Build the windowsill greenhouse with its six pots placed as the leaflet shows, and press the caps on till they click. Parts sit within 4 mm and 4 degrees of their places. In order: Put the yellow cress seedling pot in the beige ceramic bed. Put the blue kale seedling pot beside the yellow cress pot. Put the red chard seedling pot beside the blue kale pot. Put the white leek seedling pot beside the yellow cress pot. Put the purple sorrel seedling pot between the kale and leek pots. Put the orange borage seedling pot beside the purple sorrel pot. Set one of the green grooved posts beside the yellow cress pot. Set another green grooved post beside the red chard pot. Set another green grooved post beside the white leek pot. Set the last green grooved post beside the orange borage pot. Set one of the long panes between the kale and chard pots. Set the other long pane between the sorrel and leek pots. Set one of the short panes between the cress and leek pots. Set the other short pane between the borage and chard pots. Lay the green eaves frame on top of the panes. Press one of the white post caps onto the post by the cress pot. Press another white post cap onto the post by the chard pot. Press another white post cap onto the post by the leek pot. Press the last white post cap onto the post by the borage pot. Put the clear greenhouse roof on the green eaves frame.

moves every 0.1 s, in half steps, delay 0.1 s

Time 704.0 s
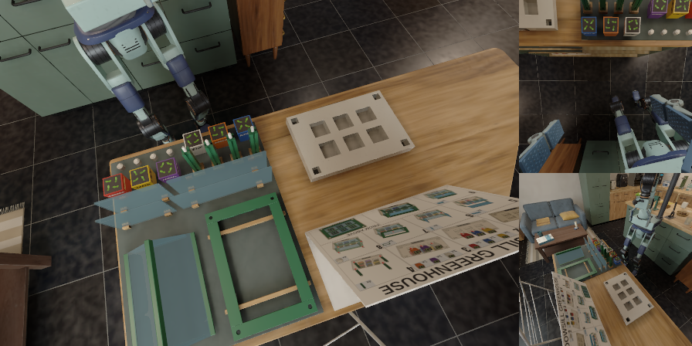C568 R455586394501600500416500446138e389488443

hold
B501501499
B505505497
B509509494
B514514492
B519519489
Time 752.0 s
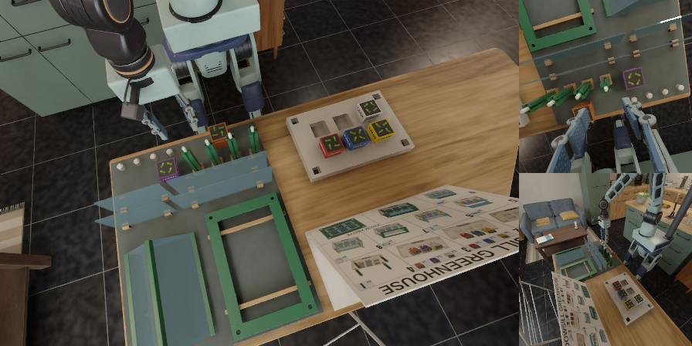C568 R446617322501600500404501471059e466493388

R424538458
R445560468
R467580480
R485590491
R498570498
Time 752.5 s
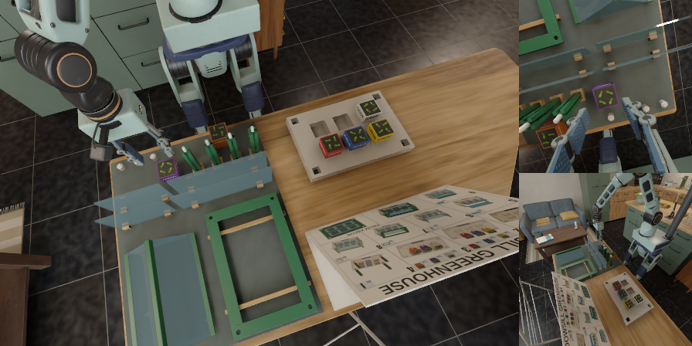C568 R433634314500600500404500471059e463503369

R502546500
R502522500
R500508502
hold
hold
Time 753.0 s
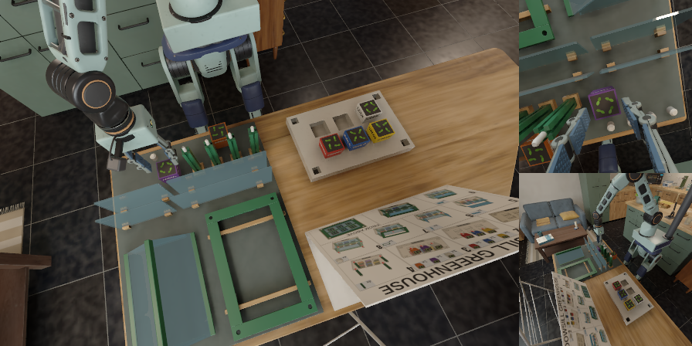C568 R433641314500600499404500471059e462506365

R502512498
R502526498
R502536500500500498500e500520478
R500538502
R500532500
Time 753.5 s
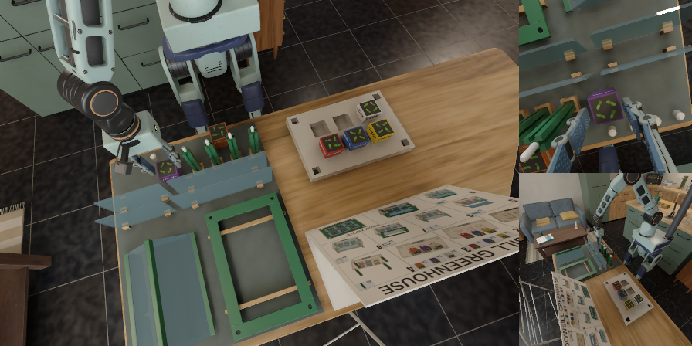C568 R433648314501600499404500471059e462510361

R500524500
R500514500
hold
hold
R500498500500500500484
hold
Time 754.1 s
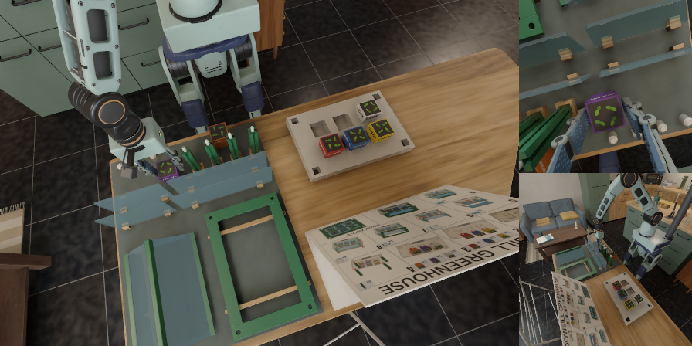C568 R433651314501600499404500471056e461511359

R500500500
hold
hold
hold
R500480500500500500490
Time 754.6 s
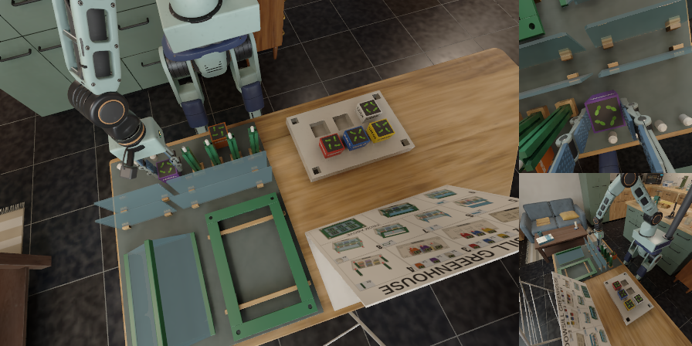C568 R433651314501600499404500471050e461511359

R500456500
R500428500
R500406500
R500394500
R502394500
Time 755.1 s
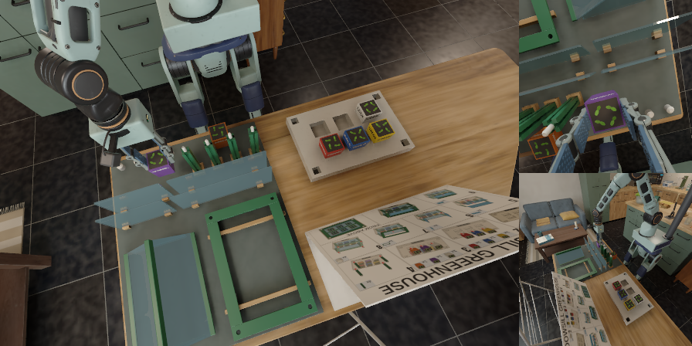C568 R433630314501600499404500471050e463501372

R512402510
R526412523
R550434541
R568458554
R580482563
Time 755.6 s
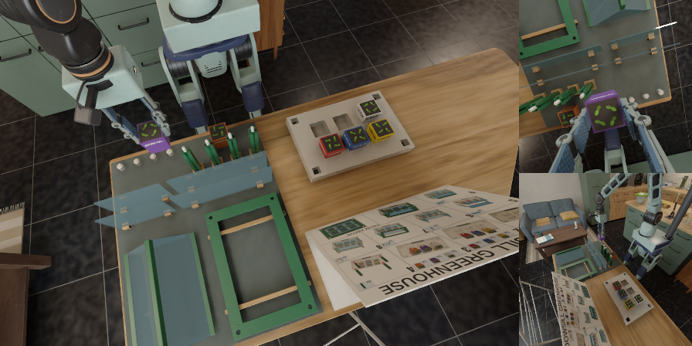C568 R443610323501600499404500471050e462491393

R588498566
R589508560
R592512556
R596512553
R597512551
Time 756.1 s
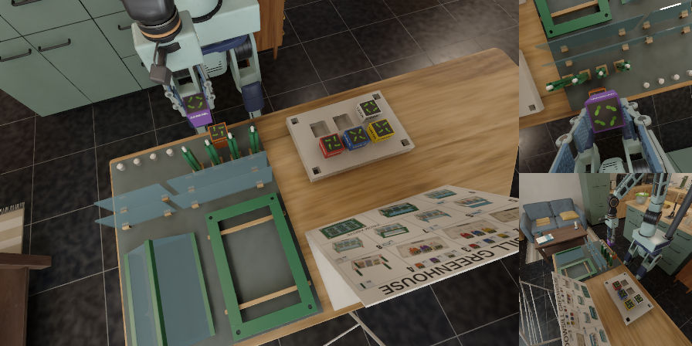C568 R468612339500600499404500471050e460487408

R599512548
R598512541
R603512536
R604512532
R605512526
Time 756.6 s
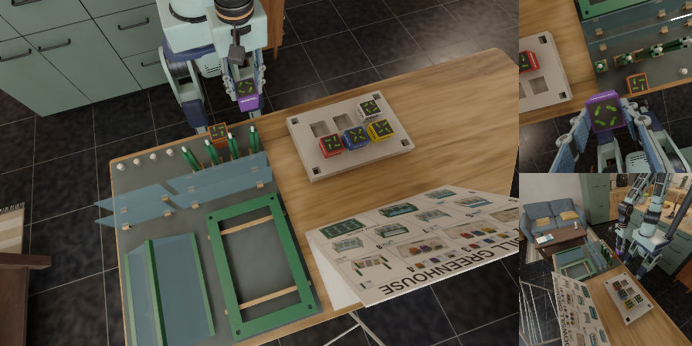C568 R495615350500600499404500471050e465487409

R608512523
R606514518e561512488
R607514514
R608512509
R609512503
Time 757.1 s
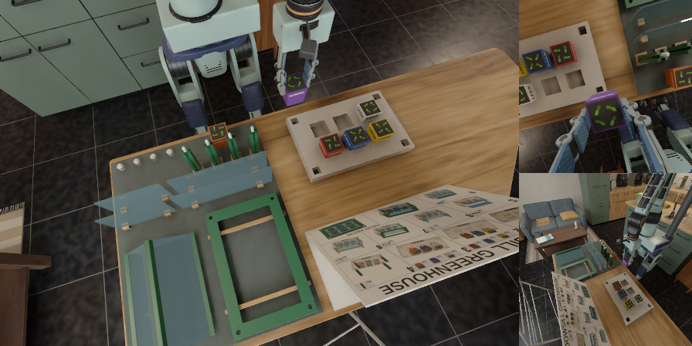C568 R525619355500600500404500471050e482492405

R608516498
R608522496
R601536493
R591550489
R569568490
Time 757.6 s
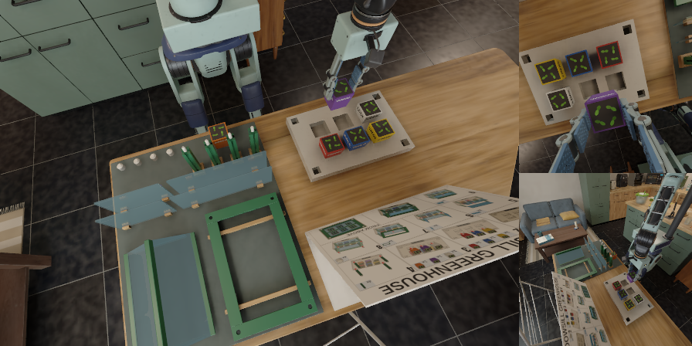C568 R554627354500600500404500471050e502503399

R542578491
R521570496
R507548497
R498522498
R496506499
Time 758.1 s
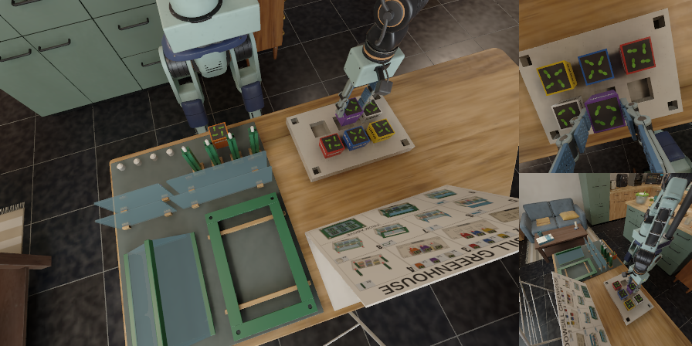C568 R560642353501600500404501471050e512512394

R498500500
hold
R500502500
R500510500
R500522498
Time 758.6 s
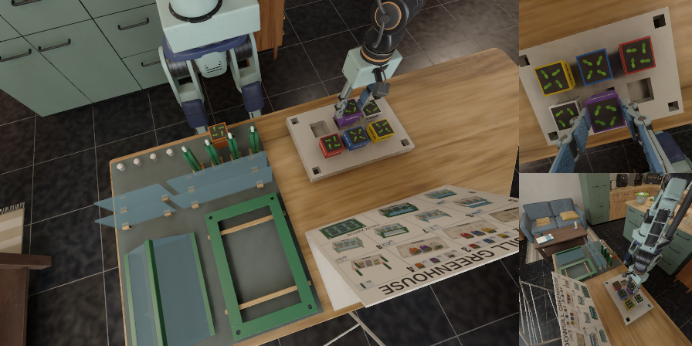C568 R560643353501600500404501471050e512512394

R498528498
R498530500
R500526502
R500520502
R500510500
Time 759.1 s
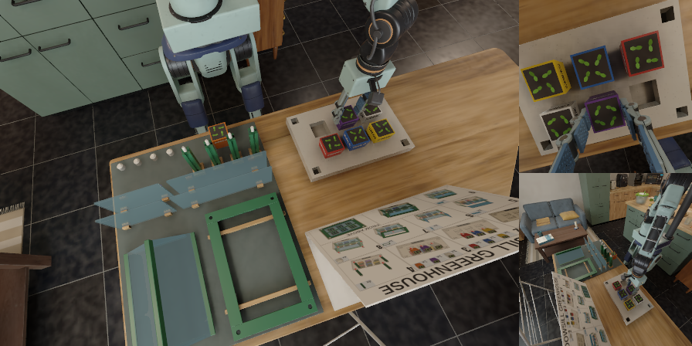C568 R559650353501600500404501471050e515516392

hold
hold
R500502498500500500510
R500502498500500500509
R500500500
hold
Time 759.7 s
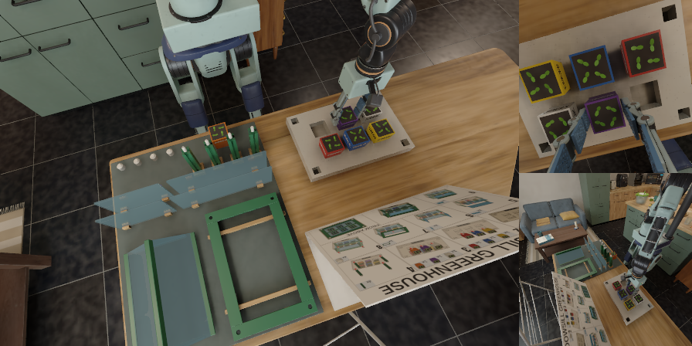C568 R560651353501600500404501471059e515516392

hold
hold
R500480500
R496458499
R480440497
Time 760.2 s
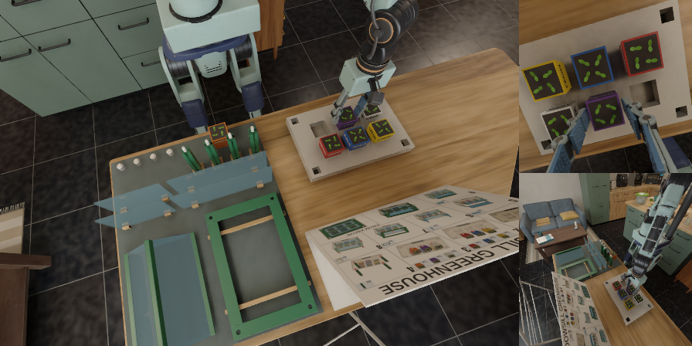C568 R559646353501600500404501471059e513513393

R462432495
R434440493
R410458491
R397478486
R393492488
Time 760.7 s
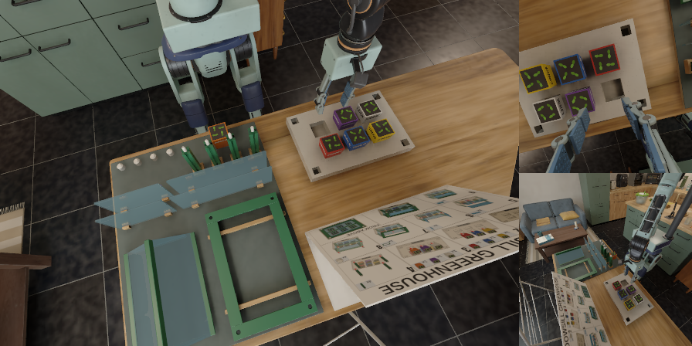C568 R540633351501600500404501471059e497501396

R391500487
R393502488e457480501
R395504488
R393504488
R391504487
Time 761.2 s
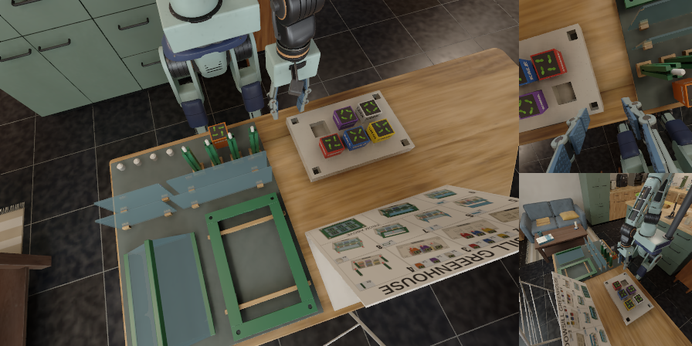C568 R510633347502600500404501471059e483495395

R391502487
R395502488
R396504488
R395508488
R400510489
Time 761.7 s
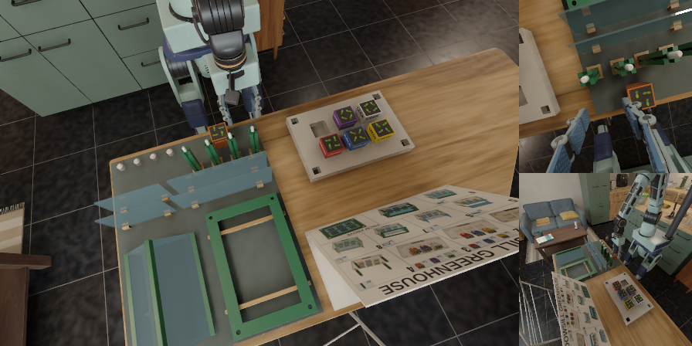C568 R480635344502600500404501471059e471492392

R419514490
R441518492
R470524497
R492526501
R500518500
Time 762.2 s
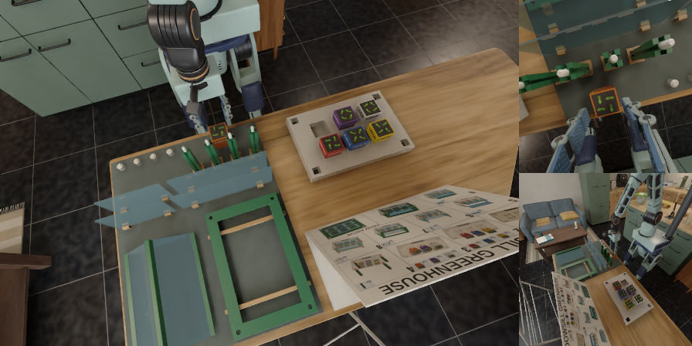C568 R467640342501600500404501471059e467494386

hold
hold
hold
R502512500
R502526500
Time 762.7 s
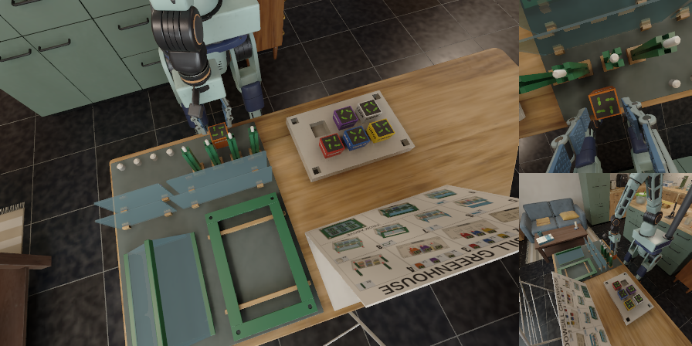C568 R467643342501600500404500471059e468495384

R500536500500500502500
R500538498
R500532500
R500524500
R500512502
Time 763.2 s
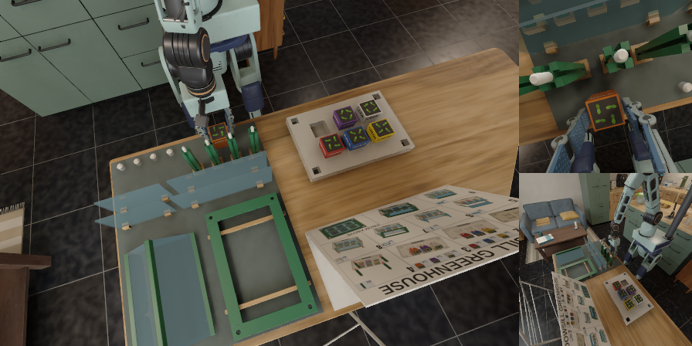C568 R467651342500600500404500471059e470500375

hold
R500500500
R500500500500500500484
hold
hold
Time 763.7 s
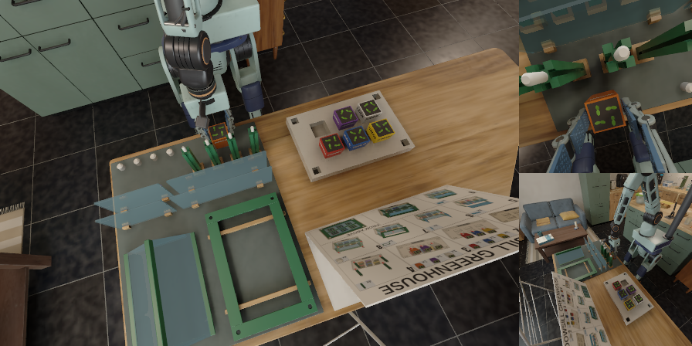C568 R467651342500600499404499471051e470500375

hold
hold
hold
R500500500500500500490
hold
hold
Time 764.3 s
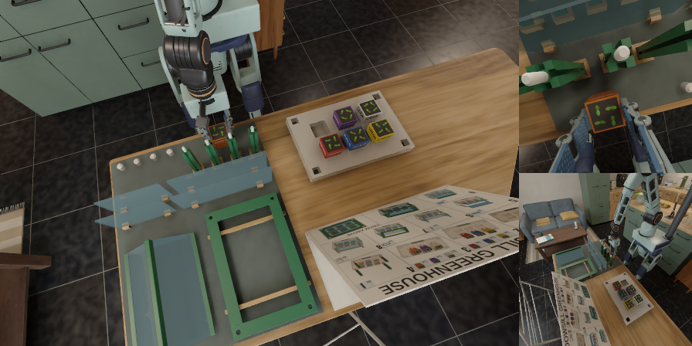C568 R467651342500600499404499471050e470500375

hold
hold
R500488500
R506474501
R525468506
R546470514
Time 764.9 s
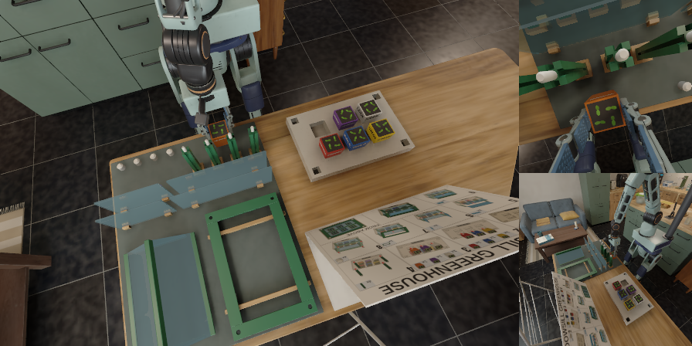C568 R469647343500600499404500471050e470497380

R570474518
R588480519
R596484519
R599488517
R599488515
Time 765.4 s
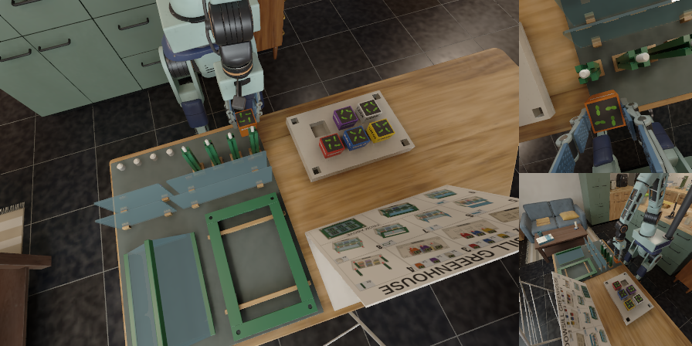C568 R495641348499600499404499471050e481496390

R598490511
R598490507e542510517
R597490503e542512515
R602490499e541516511
R600492497e539520507
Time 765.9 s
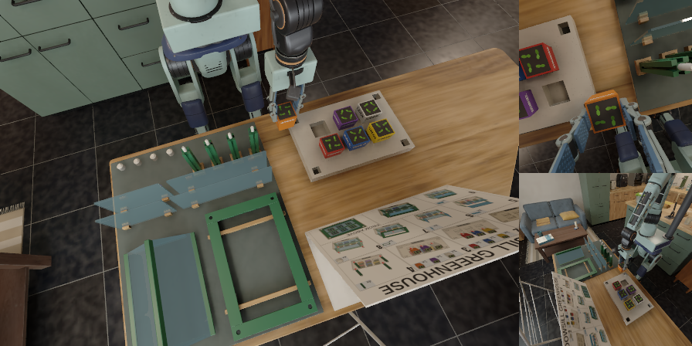C568 R520638349499600500404499471050e493499395

R596494494501500496500e542522503
R589498491
R568504492
R544512493
R521518497
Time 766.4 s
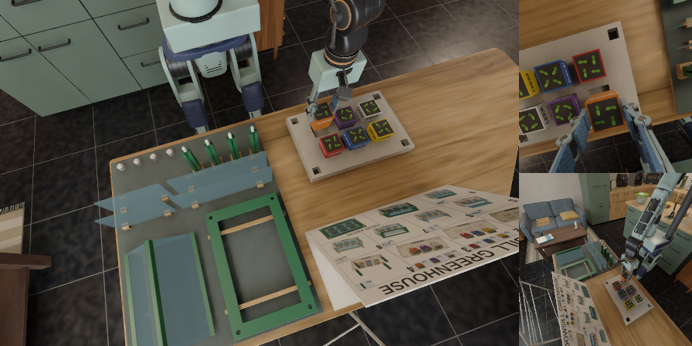C568 R541639348500600500404500471050e503505394

R506522499
R500516500
hold
hold
hold
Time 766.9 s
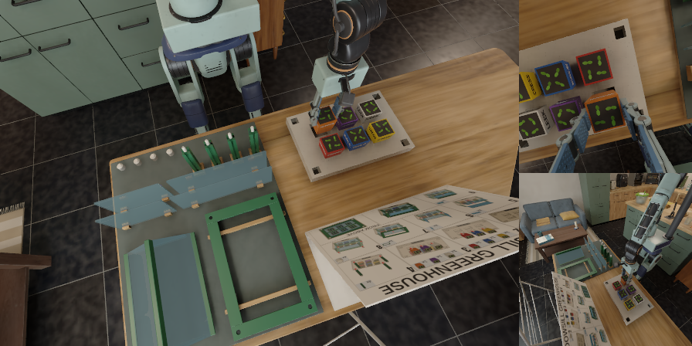C568 R542642348501600500404501471050e505507393

R498510498500500502500
R498522498
R500530500
R502528500
R500524500
